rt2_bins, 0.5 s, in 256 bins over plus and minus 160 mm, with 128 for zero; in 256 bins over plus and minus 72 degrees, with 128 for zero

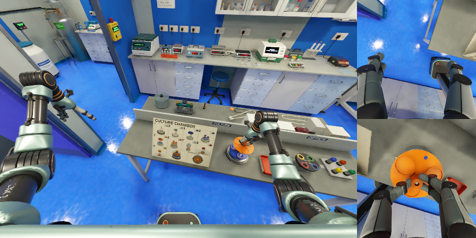R 515 -416 155, 0 0 -100, 26 -96 0, 12, tips 0 -16 145, 12 12 146, -12 13 146. L 563 534 336, 9 3 -100, 0 -100 -3, 126, tips 0 75 145, 12 -74 147, -12 -74 147. Base. Head 0 48. Camera 133 0 808, 67 0 -75, 0 -100 0

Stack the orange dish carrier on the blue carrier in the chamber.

0 129 128 100 128 128 128 255 128 128 128 128 128 128 128 128 128 128 128 128 128 128 128 0 128 128 128 128 128 128 128 128 128 128 128 128 128 128
